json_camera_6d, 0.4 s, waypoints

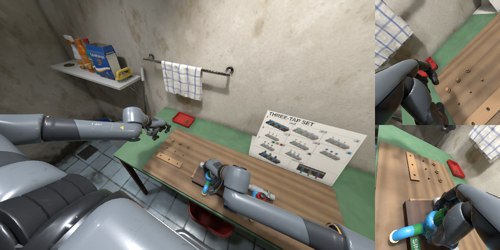R 108 246 608, 0 71 70, -36 -66 66, 38, tips 17 18 123, 26 72 125, 6 73 124, -13 40 66. L -143 55 693, 0 71 70, -61 56 -56, 22, tips 17 -19 107, 26 -73 109, 6 -44 74, -13 -40 66. Base. Camera 703, 0 -72 -70
{"right": {"position": [0.108, 0.246, 0.608], "rotation": [-0.933, 0.249, -0.259, -0.359, -0.656, 0.664], "gripper": 0.038, "thumb": [0.017, 0.018, 0.123], "index": [0.026, 0.072, 0.125], "middle": [0.006, 0.073, 0.124], "ring": [-0.013, 0.040, 0.066]}, "left": {"position": [-0.143, 0.055, 0.693], "rotation": [0.789, 0.432, -0.437, -0.615, 0.555, -0.560], "gripper": 0.022, "thumb": [0.017, -0.019, 0.107], "index": [0.026, -0.073, 0.109], "middle": [0.006, -0.044, 0.074], "ring": [-0.013, -0.040, 0.066]}, "base": [0.000, 0.000, 0.000]}

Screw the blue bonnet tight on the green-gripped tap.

{"right": {"position": [0.108, 0.246, 0.608], "rotation": [-0.978, 0.144, -0.153, -0.210, -0.686, 0.696], "gripper": 0.021, "thumb": [0.018, 0.038, 0.120], "index": [0.025, 0.063, 0.123], "middle": [0.006, 0.064, 0.122], "ring": [-0.013, 0.040, 0.062]}, "left": {"position": [-0.143, 0.055, 0.693], "rotation": [0.789, 0.432, -0.437, -0.615, 0.555, -0.560], "gripper": 0.022, "thumb": [0.017, -0.019, 0.107], "index": [0.027, -0.073, 0.109], "middle": [0.006, -0.044, 0.074], "ring": [-0.013, -0.040, 0.066]}, "base": [0.000, 0.000, 0.000]}
